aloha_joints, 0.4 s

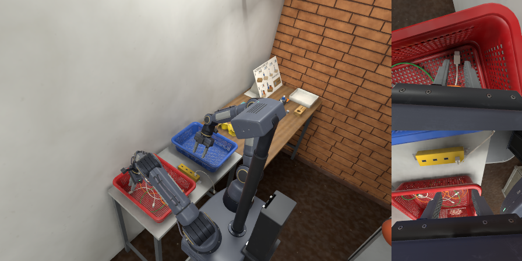R joints 8 17 -3 111 6 52 -104, 400 -212 1019, 0 41 -91, -100 0 0, 56. L joints -11 66 0 70 -50 56 -66, 603 147 863, 11 32 -94, 94 -33 0, 27. Torso joints 573. Base. Camera -246 674 2157, 46 -60 -66, -76 -65 6
[-0.192, 1.159, 0.004, 1.220, -0.872, 0.985, -1.153, 0.25, 0.142, 0.300, -0.046, 1.944, 0.108, 0.915, -1.823, 0.51, 0.573, 0.000, 0.000, 0.000]

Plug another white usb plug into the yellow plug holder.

[-0.153, 1.225, -0.012, 1.192, -0.901, 0.921, -1.177, 0.25, 0.142, 0.300, -0.046, 1.944, 0.108, 0.915, -1.823, 0.51, 0.573, 0.000, 0.000, 0.000]
